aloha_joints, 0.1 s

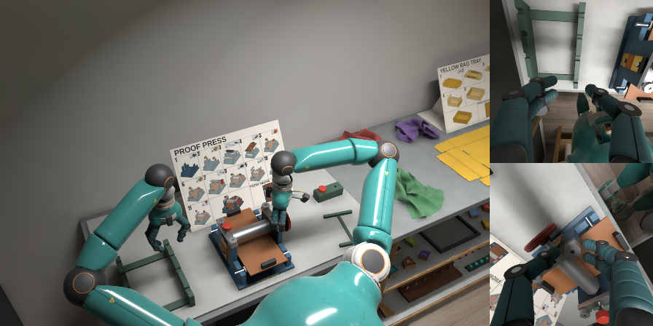R joints 147 80 -90 123 -58 90 116, 385 -174 163, 1 0 -100, -73 69 -1, 33, tips 0 -26 145, 12 24 146, -12 25 146. L joints 133 70 -67 102 -62 108 -28, 448 168 222, -1 1 -100, -12 -99 0, 42, tips 0 30 145, 12 -29 147, -12 -29 147. Torso joints 376. Base. Camera -372 443 1177, 65 -42 -63, -54 -84 0
[2.324, 1.220, -1.174, 1.787, -1.090, 1.893, -0.491, 0.33, 0.000, 0.030, 0.145, 0.012, -0.029, 0.147, -0.012, -0.029, 0.147, 2.574, 1.398, -1.576, 2.153, -1.013, 1.568, 2.019, 0.26, 0.000, -0.026, 0.145, 0.012, 0.024, 0.146, -0.012, 0.025, 0.146, 0.376, 0.000, 0.000, 0.000]

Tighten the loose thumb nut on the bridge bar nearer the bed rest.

[2.326, 1.220, -1.173, 1.787, -1.089, 1.894, -0.491, 0.33, 0.000, 0.030, 0.145, 0.012, -0.029, 0.147, -0.012, -0.029, 0.147, 2.521, 1.389, -1.508, 2.147, -1.025, 1.599, 1.565, 0.27, 0.000, -0.026, 0.145, 0.012, 0.025, 0.146, -0.012, 0.025, 0.147, 0.375, 0.000, 0.000, 0.000]
